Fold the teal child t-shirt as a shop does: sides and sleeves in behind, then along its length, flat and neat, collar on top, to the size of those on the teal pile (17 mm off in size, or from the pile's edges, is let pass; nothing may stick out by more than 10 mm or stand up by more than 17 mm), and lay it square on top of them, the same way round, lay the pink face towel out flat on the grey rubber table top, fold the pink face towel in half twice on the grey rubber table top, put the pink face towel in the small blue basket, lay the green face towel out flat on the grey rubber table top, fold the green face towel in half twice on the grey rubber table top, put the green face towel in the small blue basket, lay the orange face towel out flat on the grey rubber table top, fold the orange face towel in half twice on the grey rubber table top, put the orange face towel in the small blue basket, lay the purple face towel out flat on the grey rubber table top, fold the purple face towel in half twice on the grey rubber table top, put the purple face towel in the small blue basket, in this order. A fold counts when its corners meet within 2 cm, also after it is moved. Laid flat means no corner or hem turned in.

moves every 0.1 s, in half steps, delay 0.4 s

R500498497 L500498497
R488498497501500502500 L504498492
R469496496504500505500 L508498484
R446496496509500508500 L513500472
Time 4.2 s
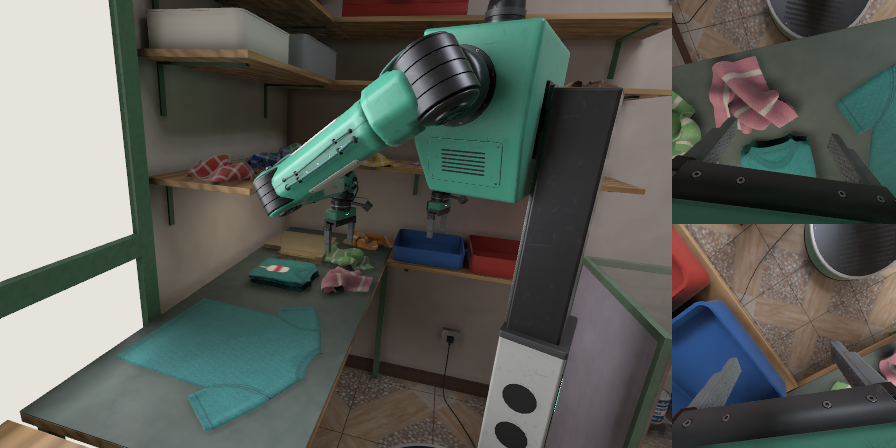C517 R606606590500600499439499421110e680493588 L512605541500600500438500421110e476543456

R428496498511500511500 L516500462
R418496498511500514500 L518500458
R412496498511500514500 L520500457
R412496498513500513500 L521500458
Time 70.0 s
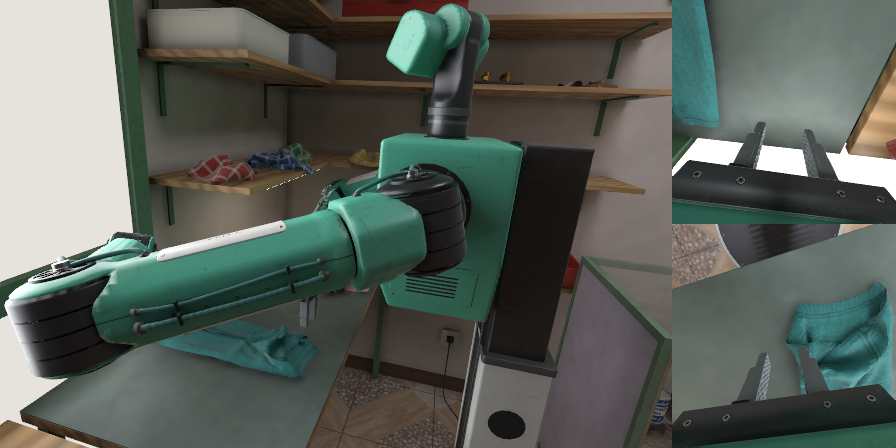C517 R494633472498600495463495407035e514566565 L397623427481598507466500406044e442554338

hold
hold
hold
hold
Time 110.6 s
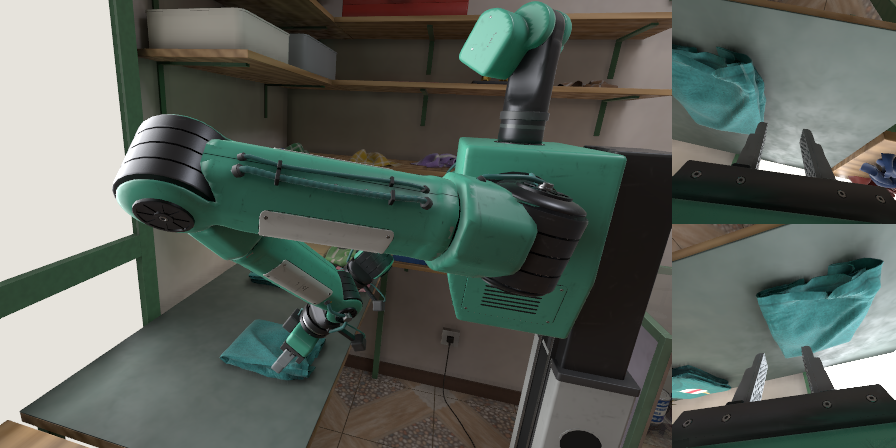C517 R498623464441579516467494406043e553592545 L482623415453584526466510406040e465518348

R475500448498500474500e444500445 L454500432512506473500e566500390
R474500447498500474500e439484448 L451498434512506476500e560498418
R475500448497500477500e436468454 L452498438510504477500e548502438
R477500454498500481500e441460463 L458498446510504480500e539514452
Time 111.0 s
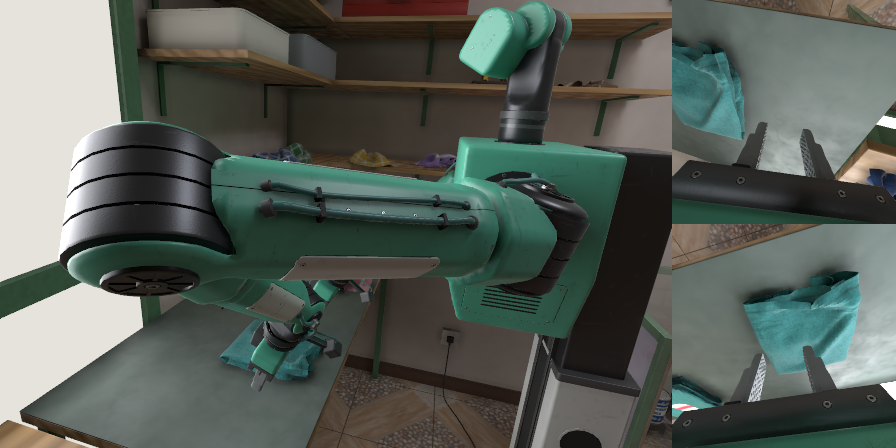C517 R495623458457589514466498406046e544592538 L476623404470590532466521408040e475518314

R481500462497500487500e449460471 L468498459508504484500e532528460
R489498476498500491500e468470482 L482496474504504489500e520528474
R497498490e487486493 L494496489
hold
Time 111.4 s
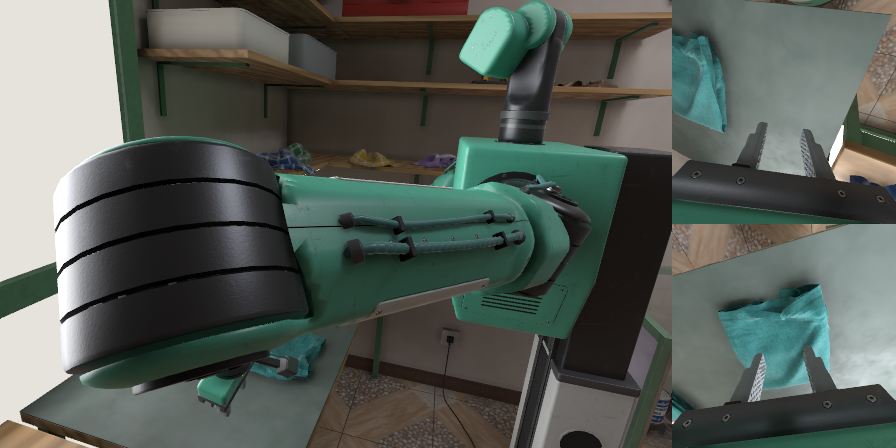C517 R488624445477597512467504406046e531589526 L463623388491590542469538413040e488519294

L505498504500500500500
hold
L503500500
hold
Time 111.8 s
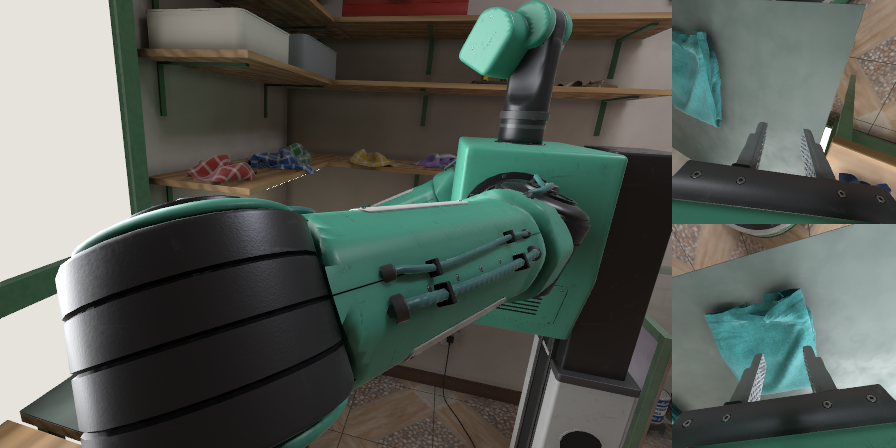C517 R486624440483598512467506406046e524583522 L459623382497589545469543415040e494523287

hold
R504498505 L504498505
hold
hold
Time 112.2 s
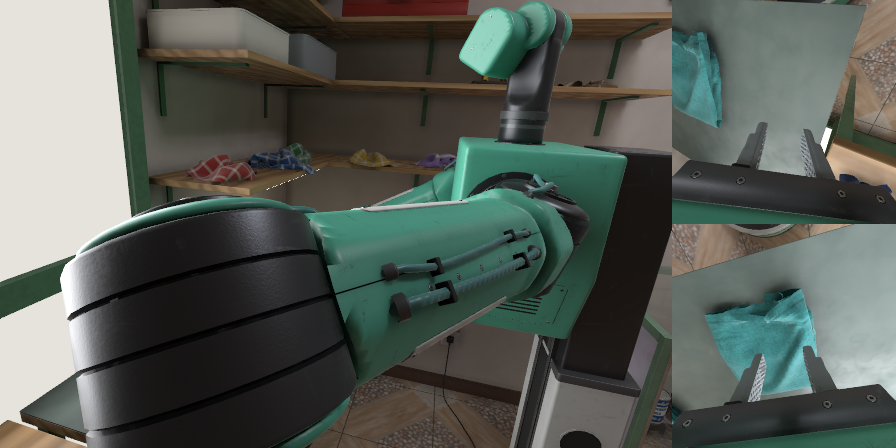C517 R486624440482598512467505406046e524583522 L459623383497589546470543415040e494523287

hold
R510518487499500498485
R517540476498500494462
R522554473497500492500
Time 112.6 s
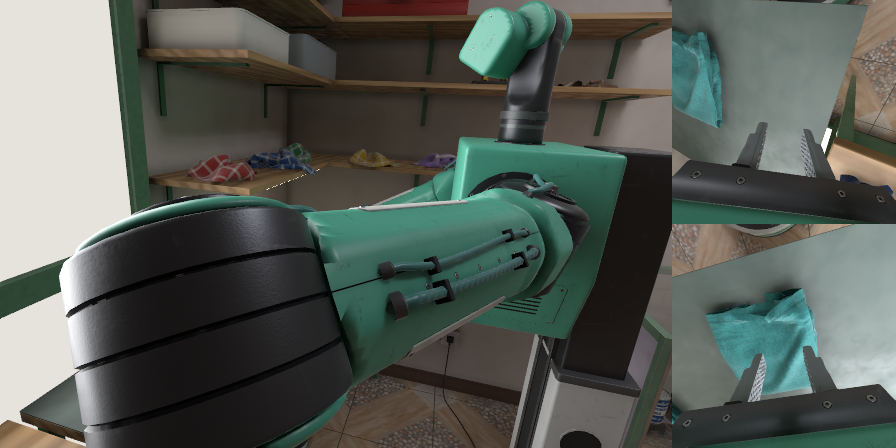C517 R486624441482598512467505406046e524583522 L459623383497589546470543415040e493523287

R520558474495500491500
R515554486
R508544497 L502496503
R506530501
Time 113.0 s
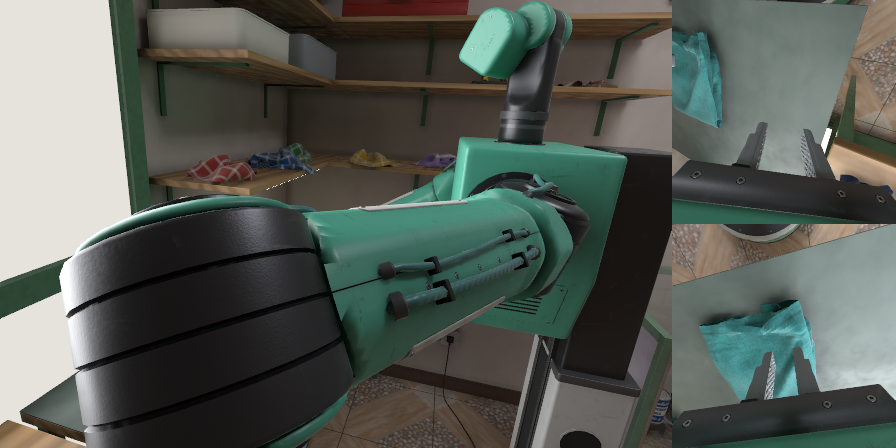C517 R488630437485598511467505406012e525586520 L459623383497589546470543415040e493523287

R504518502
R501506502
hold
hold
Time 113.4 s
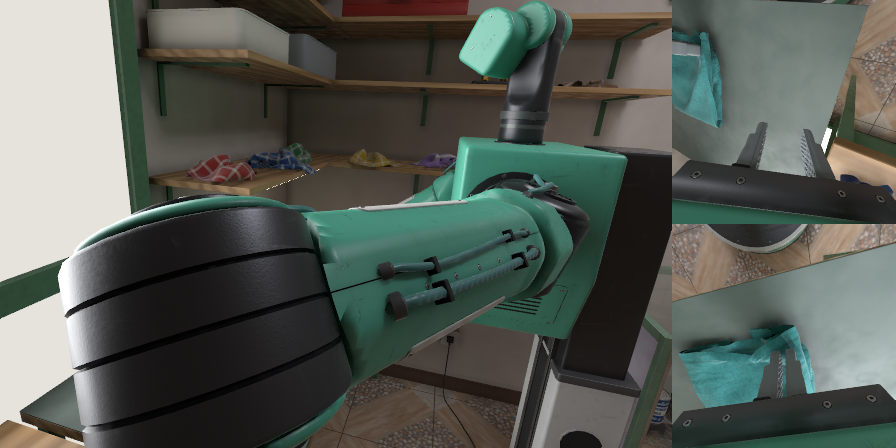C517 R490641434489599509467505406006e527592517 L459623383497589546470543415040e493523287

R502498499
R502498496
R499498493500502500500
R498498491e490494490
R498498491
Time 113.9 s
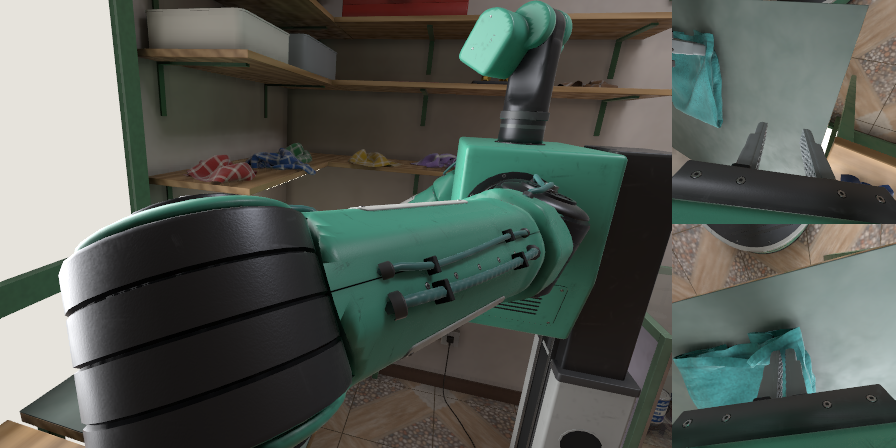C517 R490643434489599509467505406006e528593517 L459623383497589546470543415040e493523287

R498498491
R499498493
hold
R502498499
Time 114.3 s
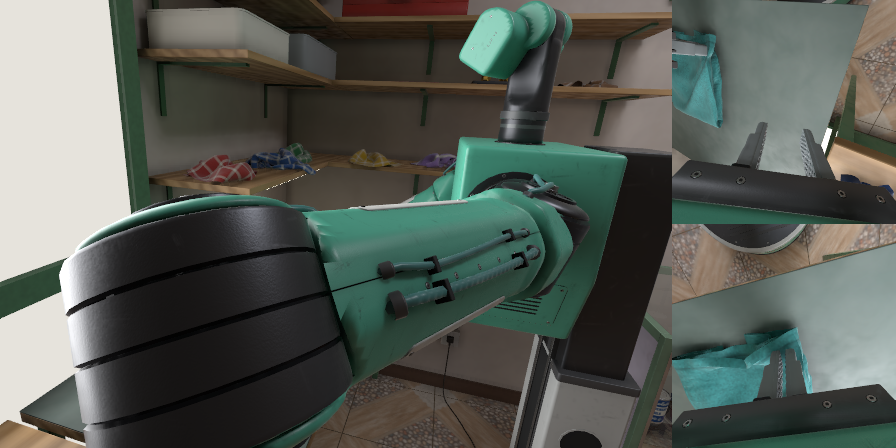C517 R490643433489599509466505406006e527592515 L459623383497589546470543415040e493523287

hold
hold
hold
R501496502500500500507
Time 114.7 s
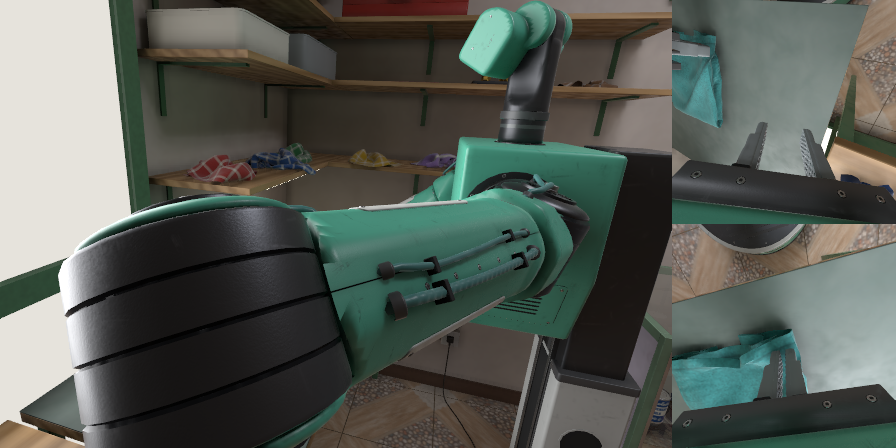C517 R489643431489599509466505406006e526592514 L459623383497589546470543415040e493523287

R501484502501500502500
R500470503501500504516
R497458502502498506500
R494454505502498506515
R483454511502500506500
R471460515502500506506
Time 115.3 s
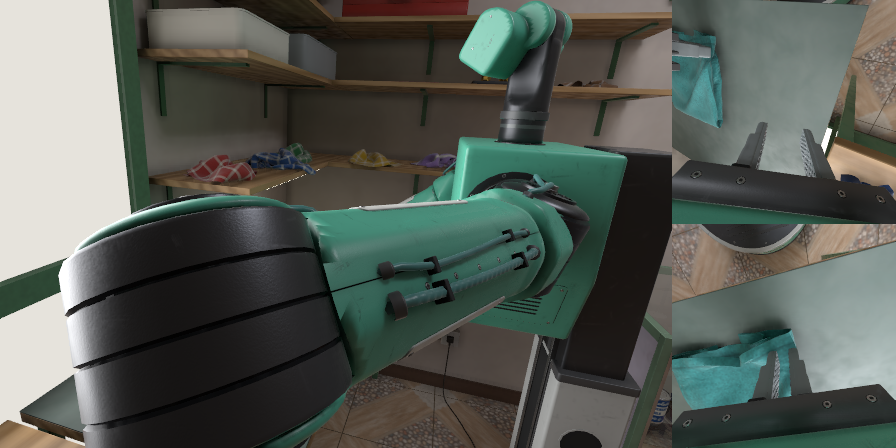C517 R489642431489599510466505406013e526592514 L459623383497589546470543415040e493523287

R470470513
R476480511501500502500
R488490507
hold
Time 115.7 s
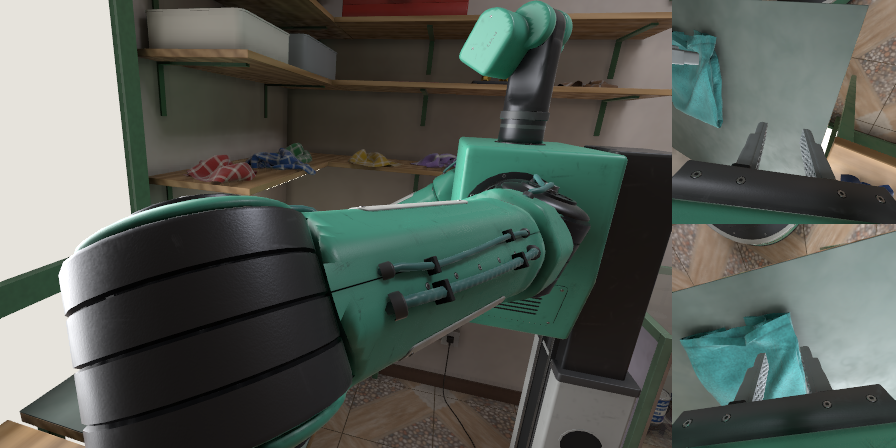C517 R487633432484598511467505406040e523588515 L459623383497589546470543415040e493523287

hold
hold
R491512502
R482528504501498502500
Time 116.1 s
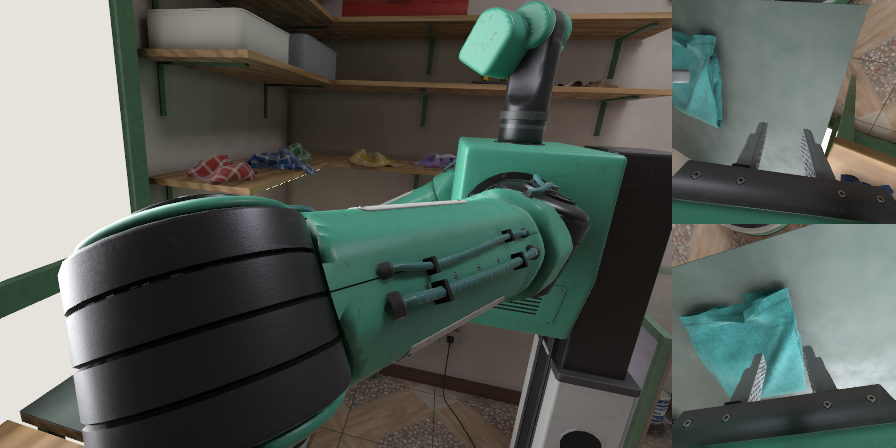C517 R481628434482598512467506406046e522585515 L459623383497589546470543415040e493523287

R478538504e498502494
R480544503502498499500
R487542503
R497538502
R502532503
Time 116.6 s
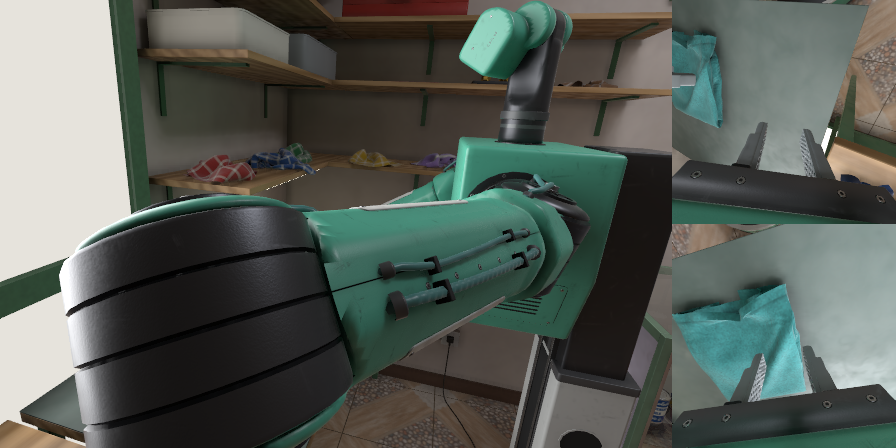C517 R479631434482598512467506406046e522586515 L459623383497589546470543415040e493523287

R502528503
R501520502
R503512500
hold
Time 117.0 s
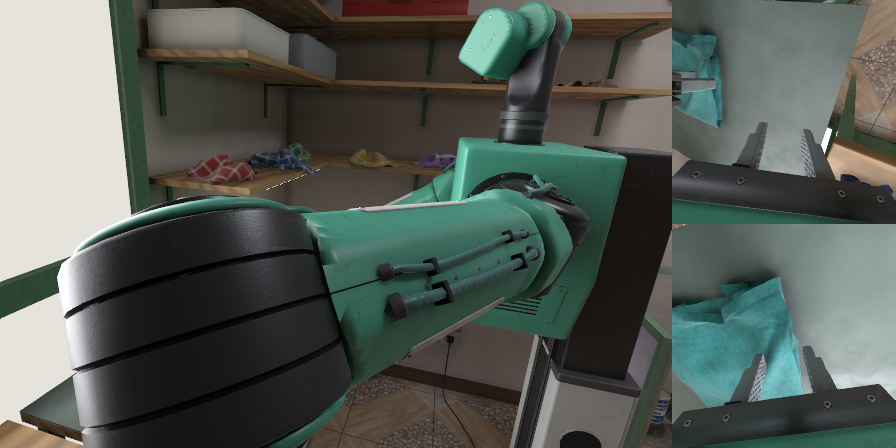C517 R475639435483598513468507405046e522588513 L459623383497589546470543415040e493523287

hold
hold
hold
R501500502
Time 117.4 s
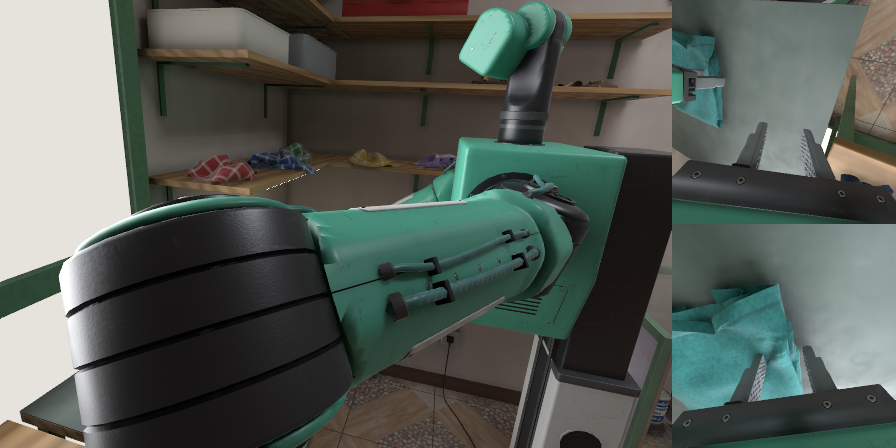C517 R475645435482598513468507405046e524590513 L459623383497589546470543415040e493523287

R501502502
R501504502
R501504502
hold
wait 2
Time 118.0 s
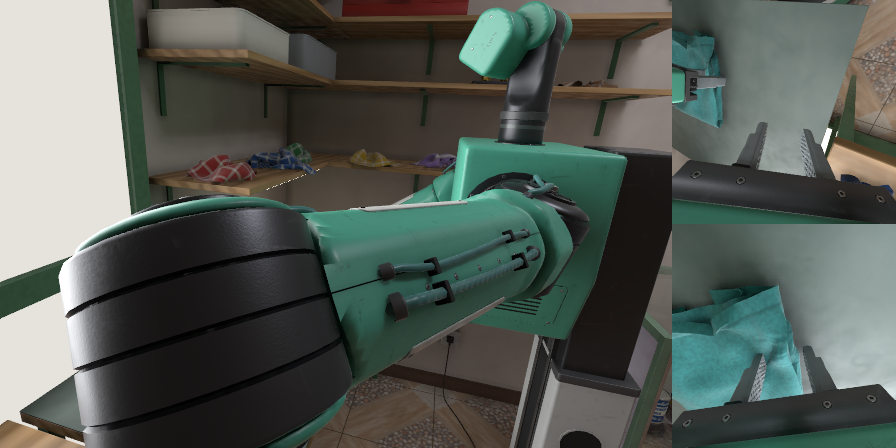C517 R475645435482598513468507405046e524590513 L459623383497589546470543415040e493523287

R501504502
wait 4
R502502503498500501496
R502504506
R502504506498500501495
R502502506
R501504504500500500493
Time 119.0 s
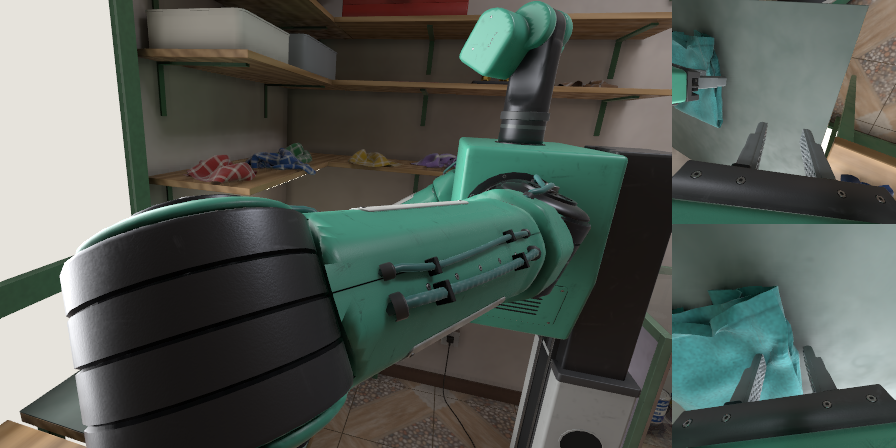C517 R475646435482598513468507405046e524590513 L459623383497589546470543415040e493523287

R502504506
R504502505498500501496
R504504505
R504504505498500501494
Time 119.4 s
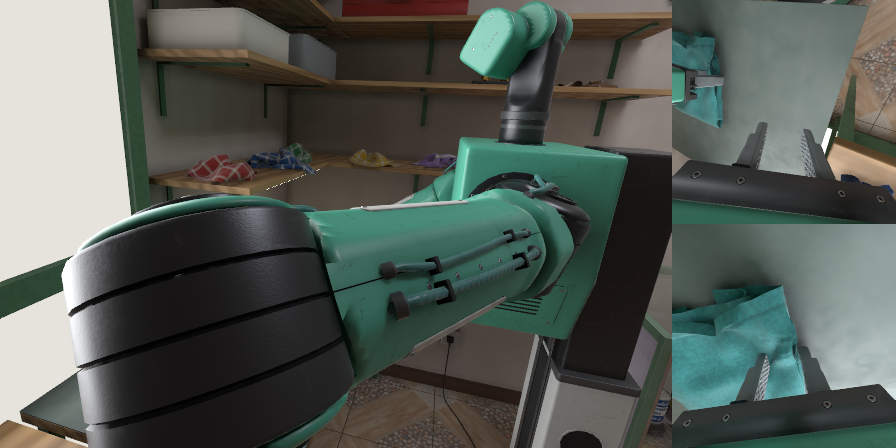C517 R476646436482598513468507405037e524590514 L460623383497589546469543415040e493523287

R502504506
R504504505500500500495
R504504505
R502504506498500501494
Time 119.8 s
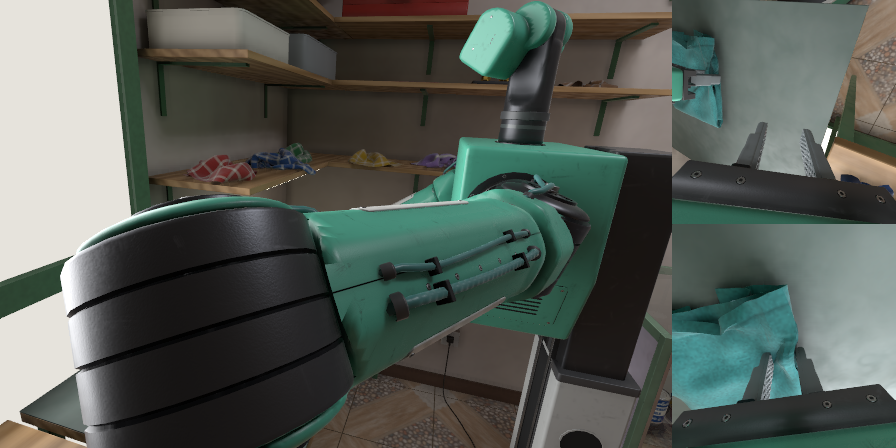C517 R476646436482597513468507406028e524590514 L459623383497589546470543415040e493523287

R503504508
R505504506500500500495
R503504508
R503504508500500500496
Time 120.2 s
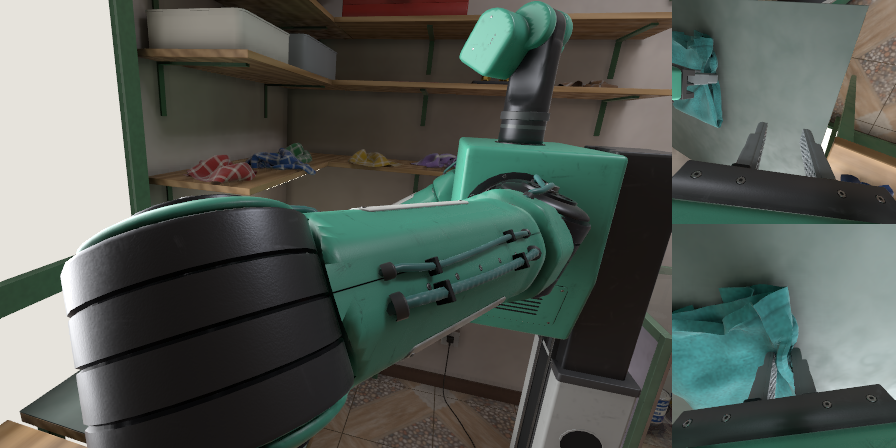C517 R476646437482597514468507406019e525590515 L459623383497589546470543415040e493523287

hold
hold
hold
hold
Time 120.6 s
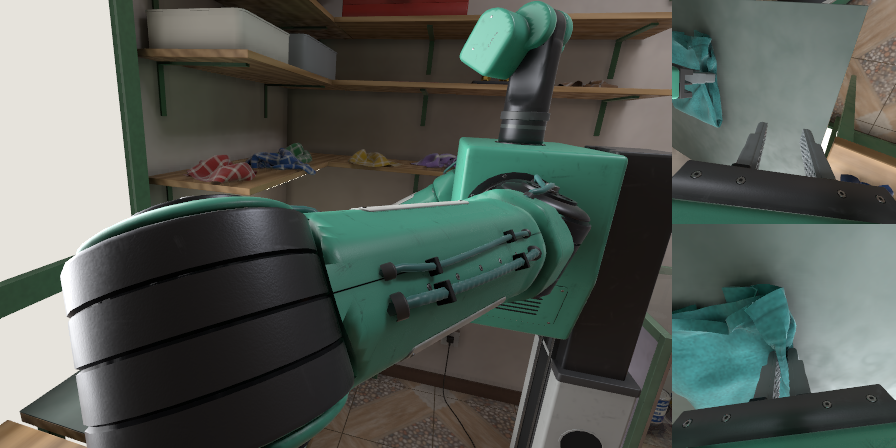C517 R476645438482597513468507405011e525590516 L459623383497589546470543415040e493523287

hold
hold
hold
hold
R504504505
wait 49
R501496504497500500500
R502486506494500499500
R503476508493500501500
R504466505490500503500
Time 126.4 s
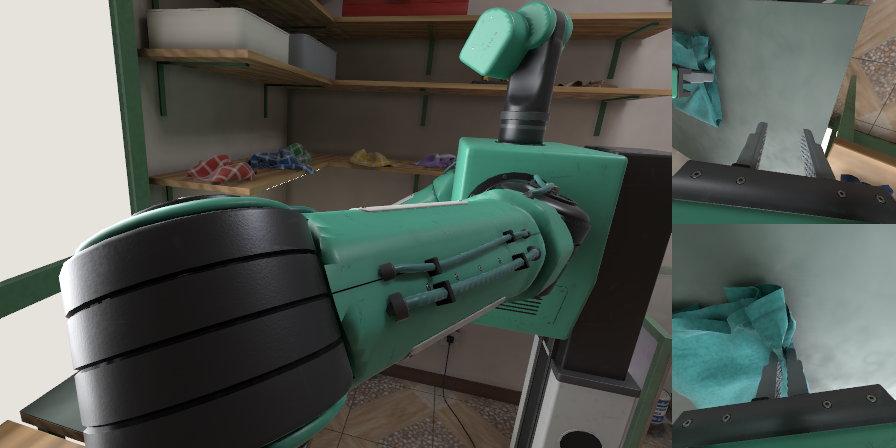C517 R477645438482597513468506405008e526590516 L459623383497589546470543415040e493523287

R503462508486500505500
R505462509484500505500
R505464514482500506500
R507466515482500506500
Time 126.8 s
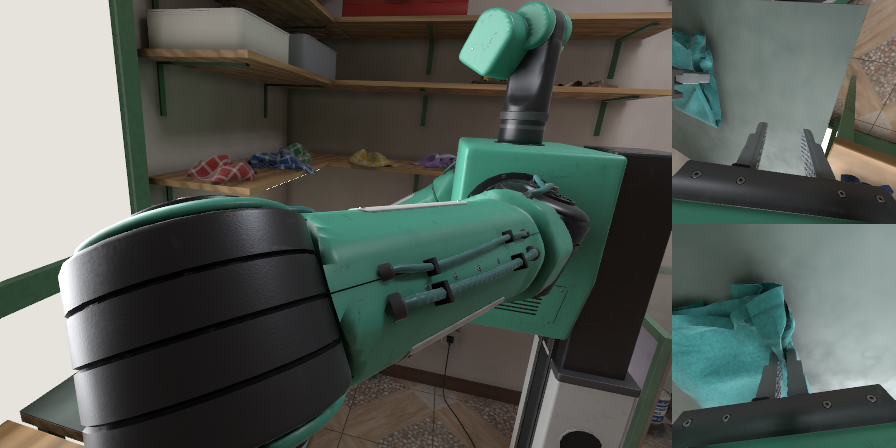C517 R477643439482598509468503405008e526589519 L459623383497589546470543415040e493523287

R505474514486500505500
R505482509492500503500
R504490505496500501500
hold
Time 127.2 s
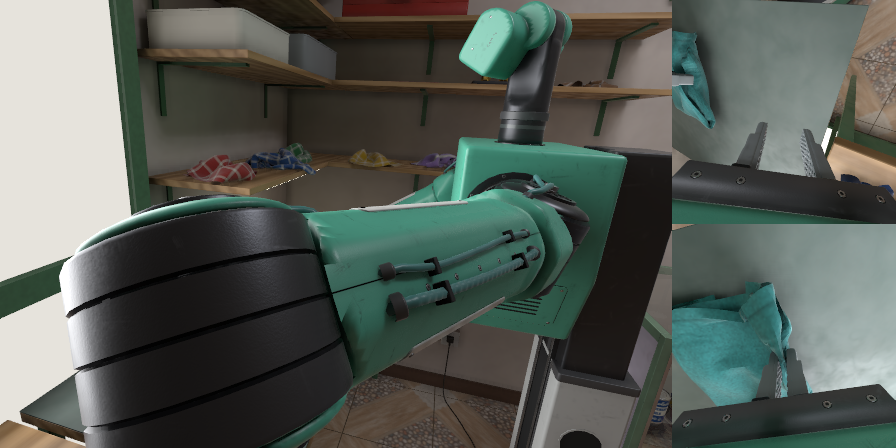C517 R477635441478597498469491406008e530588526 L459623383497589546470543415040e493523287

hold
R503498500
hold
hold
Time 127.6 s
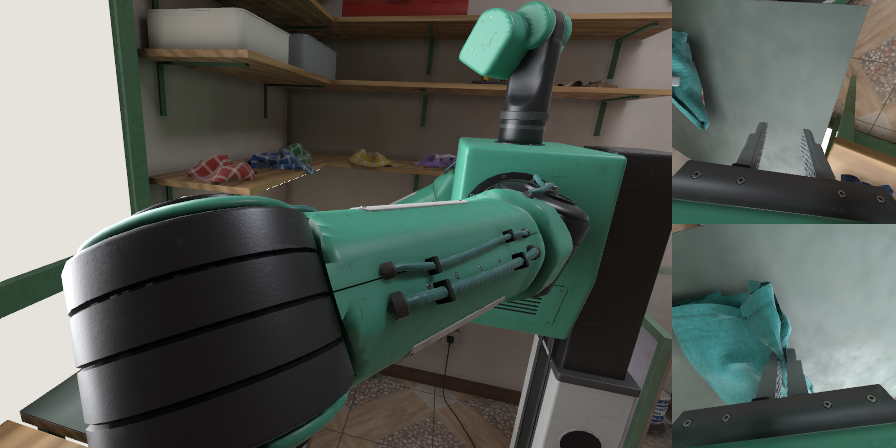C517 R478631443475596491469483406008e533588531 L459623383497589546470543415040e493523287

hold
R505490506497500502500
R505480514491500505500e514490525
R508470519486500505500
R508464524482500506500
R511464527482500506500
R511464527482502506500
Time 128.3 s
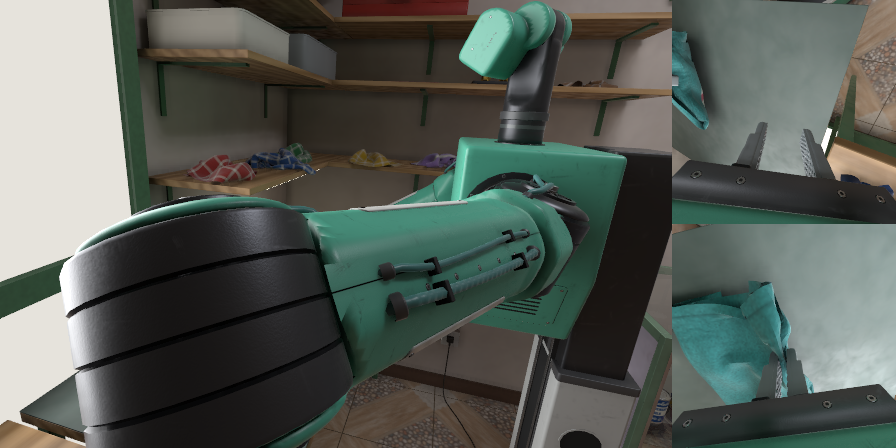C517 R478630443475596490469482407008e534588531 L459623383497589546470543415040e493523287

R509466528481502508500
R511468530481500508500
R512468531481500508500
R513470533479500506500
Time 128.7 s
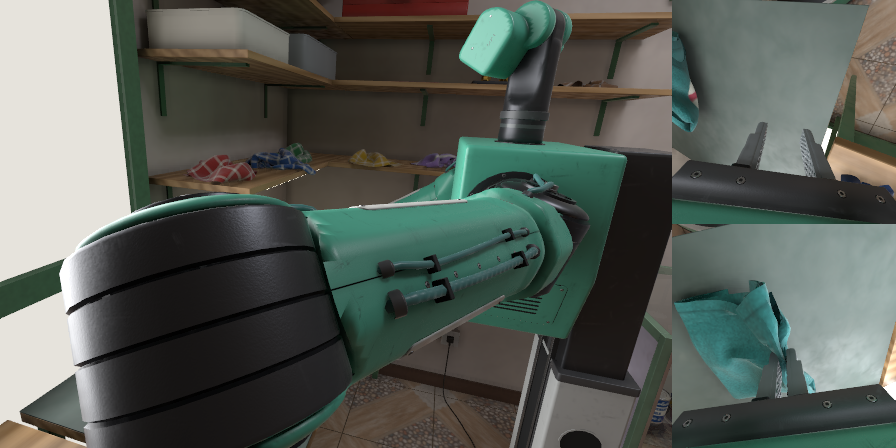C517 R479624447472594480470472409007e541586540 L459623383497589546469543415040e493523287

R513472536479500506500
R513474536478500507500
R511474534479500509500
R513476536476498508500
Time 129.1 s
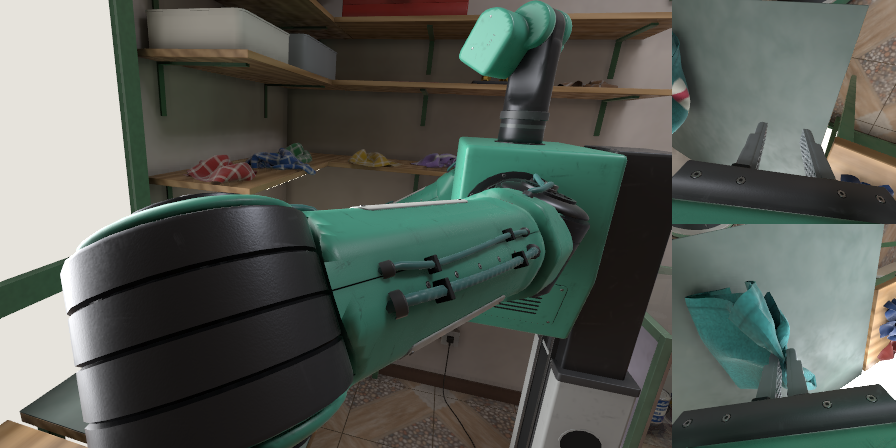C517 R481616454466588466471456415007e551585549 L459623383497589546470543415040e493523287

R513478536476498508500
R513480536476500508500
R511484530481500508500
R509490521486500505500
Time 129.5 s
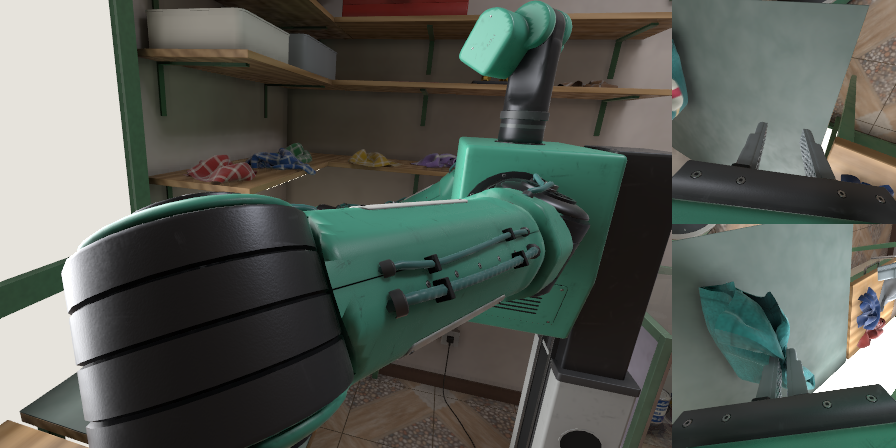C517 R484610462462579453474441423007e564582558 L459623383497589546470543415040e493523287

R505494509492500503500
hold
hold
hold
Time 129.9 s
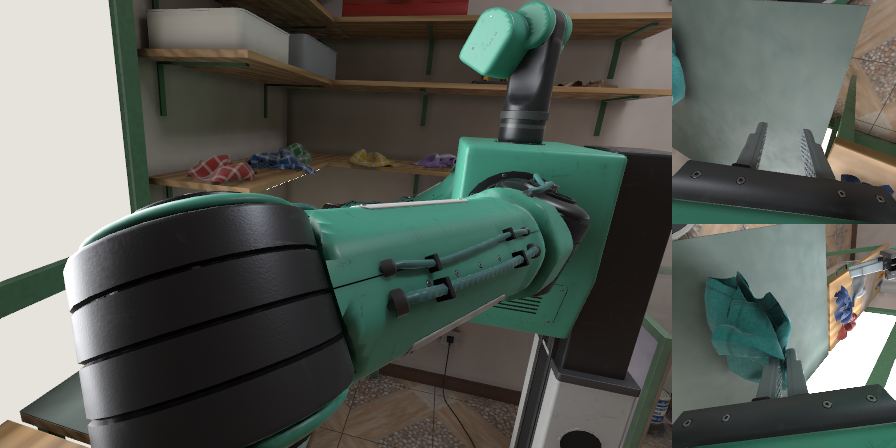C517 R486606469458568440478428434007e578579565 L460623383497589546470543415040e493523287

hold
hold
R503498498
hold
